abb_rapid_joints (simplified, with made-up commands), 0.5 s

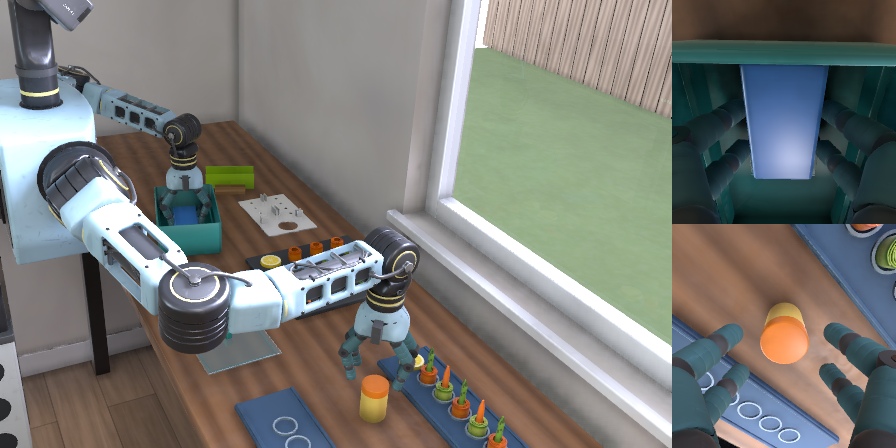R joints 37 75 -35 87 78 -93 50, 449 -492 93, 0 1 -100, 71 -70 -1, 59, tips 19 -38 131, 19 38 131, -19 38 131, -19 -38 131. L joints 55 71 -74 123 -109 81 38, 377 265 26, 0 -1 -100, 97 -24 0, 52, tips 19 34 131, 19 -35 131, -19 -35 131, -19 34 131. Torso joints 722. Base. Camera -103 -1266 856, 45 76 -47, 88 -48 6
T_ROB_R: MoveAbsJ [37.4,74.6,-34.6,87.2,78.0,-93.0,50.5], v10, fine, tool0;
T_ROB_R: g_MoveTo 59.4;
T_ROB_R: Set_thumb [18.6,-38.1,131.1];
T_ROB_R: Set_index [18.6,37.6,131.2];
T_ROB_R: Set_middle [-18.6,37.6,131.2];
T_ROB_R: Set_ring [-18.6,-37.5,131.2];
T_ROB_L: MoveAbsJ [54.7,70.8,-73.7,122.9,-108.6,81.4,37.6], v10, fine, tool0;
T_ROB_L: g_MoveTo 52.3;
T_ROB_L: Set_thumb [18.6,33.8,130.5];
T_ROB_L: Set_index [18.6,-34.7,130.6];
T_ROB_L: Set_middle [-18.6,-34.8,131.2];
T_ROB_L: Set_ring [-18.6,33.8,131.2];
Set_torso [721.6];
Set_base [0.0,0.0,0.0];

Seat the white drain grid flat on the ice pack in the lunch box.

T_ROB_R: MoveAbsJ [37.3,74.7,-34.6,87.3,78.1,-93.0,50.5], v10, fine, tool0;
T_ROB_R: g_MoveTo 59.5;
T_ROB_R: Set_thumb [18.6,-38.2,131.1];
T_ROB_R: Set_index [18.6,37.0,131.3];
T_ROB_R: Set_middle [-18.6,37.0,131.3];
T_ROB_R: Set_ring [-18.6,-37.0,131.3];
T_ROB_L: MoveAbsJ [58.5,72.9,-69.9,126.1,-102.9,86.5,37.7], v80, fine, tool0;
T_ROB_L: g_MoveTo 61.8;
T_ROB_L: Set_thumb [18.6,38.4,130.5];
T_ROB_L: Set_index [18.6,-38.0,130.6];
T_ROB_L: Set_middle [-18.6,-38.7,131.2];
T_ROB_L: Set_ring [-18.6,38.4,131.2];
Set_base [-0.2,-0.2,0.0];
